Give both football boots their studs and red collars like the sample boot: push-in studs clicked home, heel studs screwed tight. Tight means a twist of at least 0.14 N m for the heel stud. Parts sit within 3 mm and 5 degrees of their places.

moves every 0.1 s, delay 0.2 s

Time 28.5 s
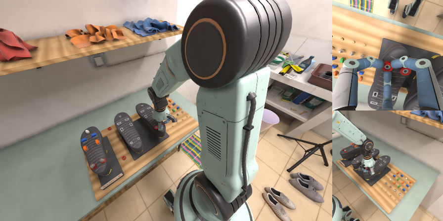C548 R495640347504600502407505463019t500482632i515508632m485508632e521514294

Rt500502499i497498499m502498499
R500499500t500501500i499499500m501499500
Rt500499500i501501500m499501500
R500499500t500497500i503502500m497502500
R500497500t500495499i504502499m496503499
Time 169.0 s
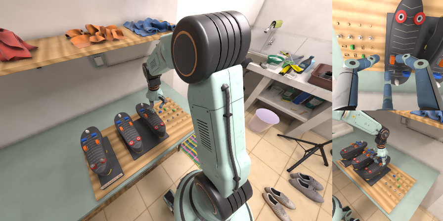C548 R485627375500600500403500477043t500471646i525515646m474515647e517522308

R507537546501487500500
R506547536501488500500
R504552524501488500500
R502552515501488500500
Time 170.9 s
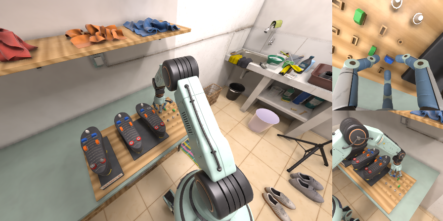C548 R490668401500600499420500440032t500476646i521512647m479512647e510551337

R500506500t500509496i489493494m512493494
Rt500503499i497498499m503498499
Rt500510497i489494495m511493495
Rt500516492i481489488m520489487
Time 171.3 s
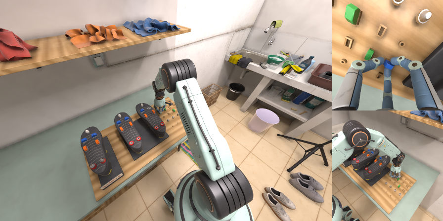C548 R490671401500600500420500440013t500484645i513507644m488507645e510553338

Rt500519489i476487483m524486482
Rt500518490
Ri477488484m523488483
hold
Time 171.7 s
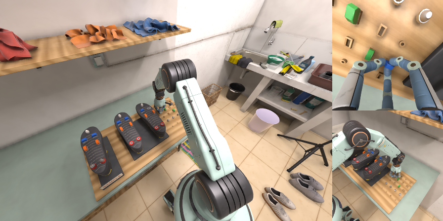C548 R490671401500600500420500440010t500487645i512506645m489506645e510553338

R500498500
R500496500
R500492500
R500488499
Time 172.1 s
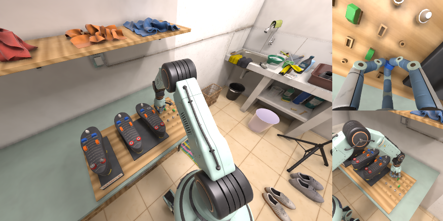C548 R490670401500600500420500440009t500487645i511506645m489506645e510552338

R500484499500500501500
R500479500
R499470499
R497461497499500501500
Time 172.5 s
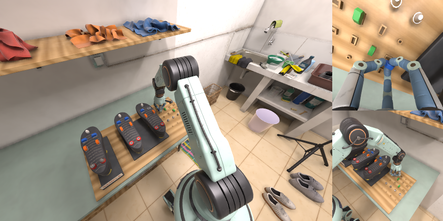C548 R490663401499600500420500440009t500487645i511506645m489506645e511548335

R495456493
R493453490
R487453484499500501500
R482459478
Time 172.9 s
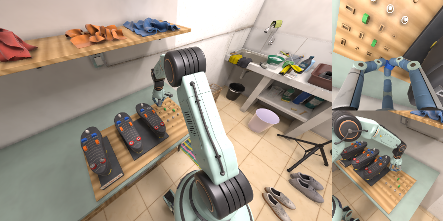C548 R487644399498600500420499440009t500487645i511506645m489506645e513538328

R478470472498500500500
R476481469
R479492473499500501500t500516491i477489484m524489484
R483500478
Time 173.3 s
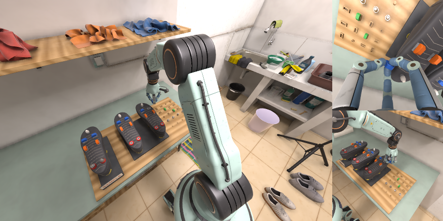C548 R478630387498600498420497441009t500487645i511506645m489506645e512529317

R490504487499500501500
R496505495
R499504499
hold
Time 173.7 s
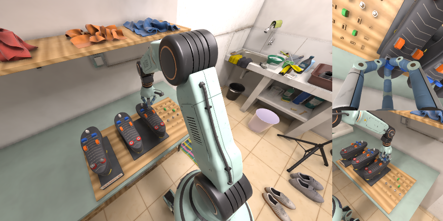C548 R473631381496600498420496441009t500487645i511506645m490506645e511527314

R500500500
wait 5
R500501501
R499502501500499500500
R499505501i476489484m524489483
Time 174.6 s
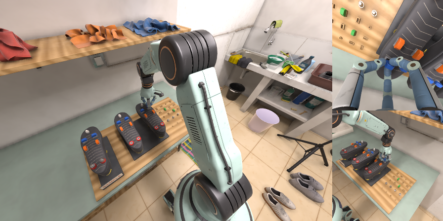C548 R473632381496600498420496441009t500487645i511506645m490506645e511528314

R500507500
R500507500
R500505500
R500503500
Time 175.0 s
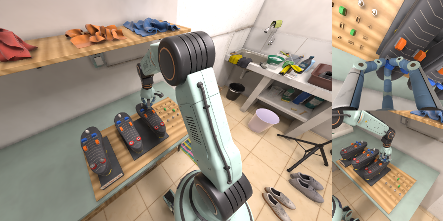C548 R473634381496600497420496440009t500487645i511507645m489506645e510529315

hold
hold
Rt500512493i481492488m519492488
R500499500t500504498i493497497m507497497
Rt500499500i501500500m499500500
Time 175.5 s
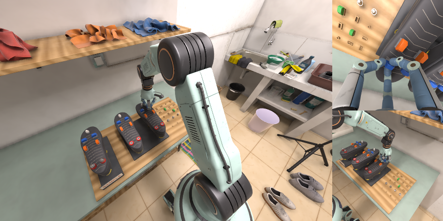C548 R473635381496600497420496440009t500487645i511507645m489506645e510529316

Rt500497500i503501500m498501500
Rt500495500i504502500m496502500
R500499500t500492500i507504500m492505500
Rt500493501i506504501
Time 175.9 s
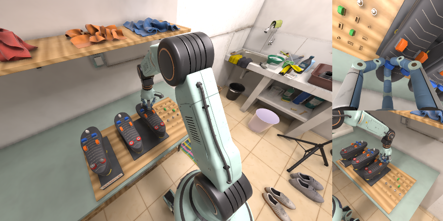C548 R473635381496600497420496440016t500484645i514508645m487508645e510529316

R500498500m495503501
R500494501t500498501
R499490502501500499500i501501501
R497489506501500498500
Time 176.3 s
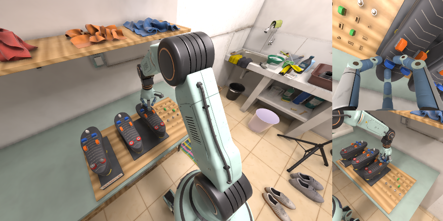C548 R473633381496600498420496440030t500477646i520512646m480512646e510528315

R496490510501500497500
R496495511501500498500
R496500509501500499500
R498505504
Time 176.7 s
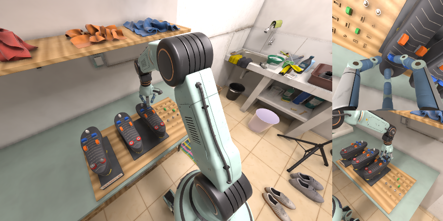C548 R471629385500600499420499440031t500477646i521512647m480512646e509530316

R499508501
R500510500
R500512501
R500511501i502501502
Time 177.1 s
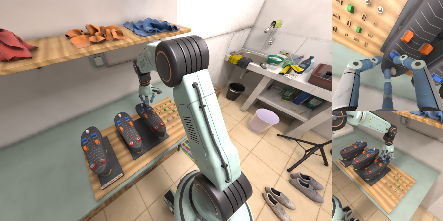C548 R471631386500600499420500440030t500477646i519511645m480512646e508531318

R500509502i503502504
R500503502i504502504
R500497502i505503505
R500497501
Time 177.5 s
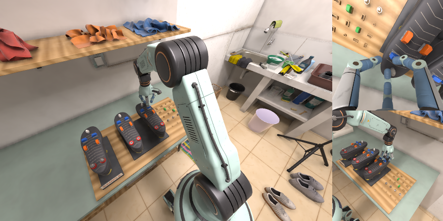C548 R471631386500600499420499440030t500477646i519511644m480512646e508531318

Ri503502503
hold
hold
R500498500501500500500
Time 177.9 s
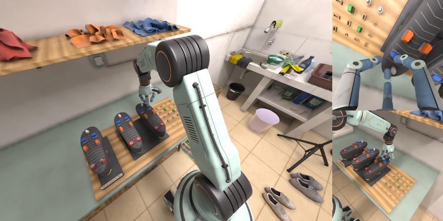C548 R471630386500600500420500440031t500477646i521512648m480512646e508531317

R500495500
R500494500i500500499
R501494500i498499498
hold
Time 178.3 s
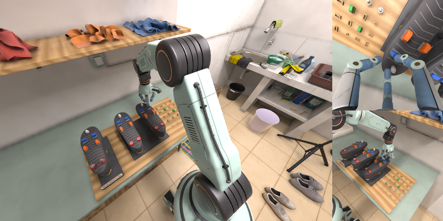C548 R471628386500600500420500440033t500477646i523513649m480512646e509530316

hold
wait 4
R499501500
R499503500
R500505500
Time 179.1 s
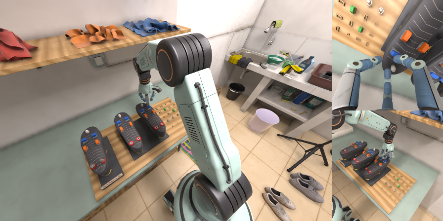C548 R471628386500600500420500440031t500477646i521512647m480512646e509530316

R500505500
R500505500
R500505500
R500504500
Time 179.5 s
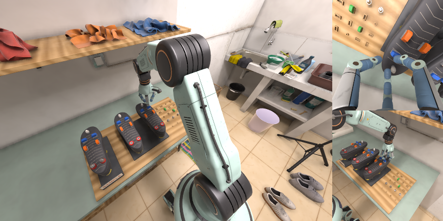C548 R471629386500600500420500440031t500477646i521512647m480512646e508530317

R500504500
R500506501
R500507501
R500508501
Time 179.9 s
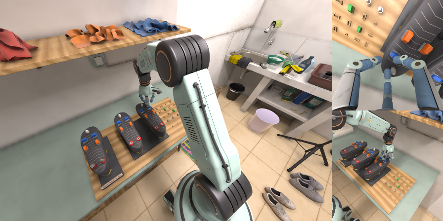C548 R471631386500600500420500440030t500477646i519511646m480512646e508531317

R500510501i503501502
R500511502i504502503
R500512502i505502504
R499501502500500500500i506502505
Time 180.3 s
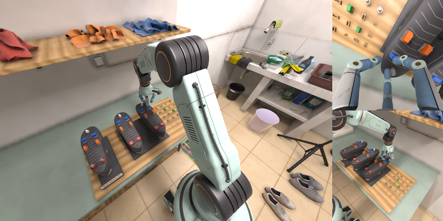C548 R471631386500600500420500440029t500477646i518511643m480512646e508531318

Ri506503506
R500502501i506503504
Ri504502503
Ri505502503
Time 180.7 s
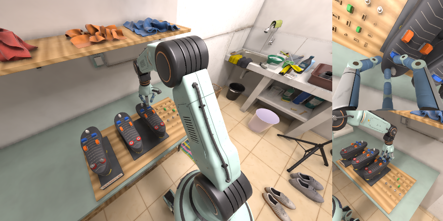C548 R471631386500600499420499440031t500477646i521512646m480512646e508531317

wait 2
R500503501
R500502501
R500502500
Ri505502502
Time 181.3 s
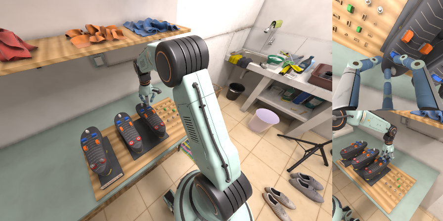C548 R471630386500600499420500440031t500477646i521512647m480512646e508531317

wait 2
R500499499t500494500i510505501m495503500
R502496499501499500500i510506501
R507493498501495500500
R514492497500490500500i499500498
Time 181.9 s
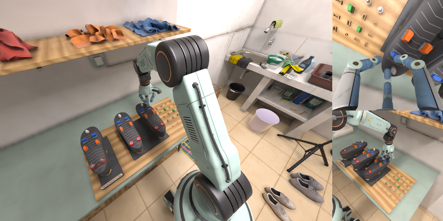C548 R471630386500600500420500440039t500474646i526514648m478513646e509530316

R526496495500486500500i496498498
R538502493500484500500i495497498
R546512491500483499500
R549523491500482499500
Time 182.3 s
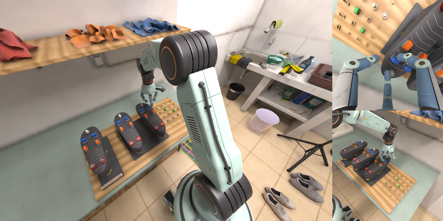C548 R480628384500600500432500427044t500471646i527516647m475515646e514525313

R544535492500480500500
R535545493500480500500
R524550495500481499500
R514549498501483499500
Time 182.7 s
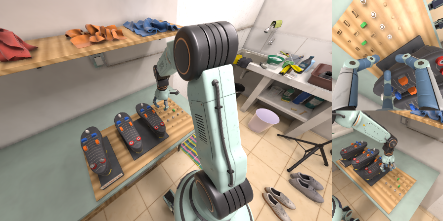C548 R499640380500600500455500410042t500471646i525514646m475515646e520525315

R508542499501485499500
R504532499501487500500
R501521499500491500500
R500510500500496500500
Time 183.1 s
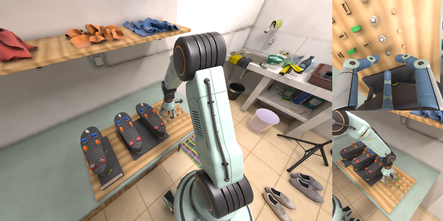C548 R505660379500600500479500402042t500471646i525514646m475515646e518532324

R500504500
hold
R500500500
hold
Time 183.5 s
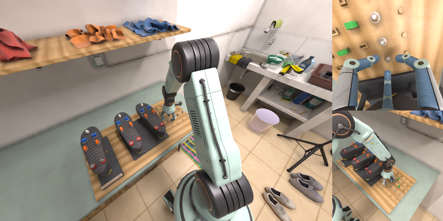C548 R505664379500600500485500401042t500471646i525514646m475515646e518534325

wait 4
R499508500t500504500i496498500m504498500
R498515499
R499516499m504498500
R500512500t500504500i496498500m504498500
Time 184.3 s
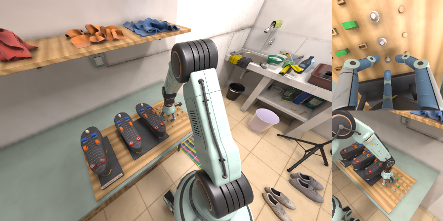C548 R505668379500600500485500401037t500473646i523513646m477513646e517536327

R500506500t500504500i496498500m504498500
R500502500t500504500m504498500
Rt500504500i496498500m504497500
Rt500504500i496498500m504497500
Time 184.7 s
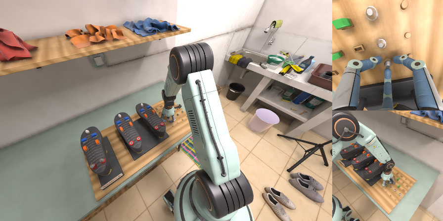C548 R505671379500600500485500401028t500478646i519511646m481511646e517538329

Rt500504500i496498500m504497500
Rt500504500i496498500m504498500
Rt500504500i496498500m504498500
Rt500504500i496497500m504498500
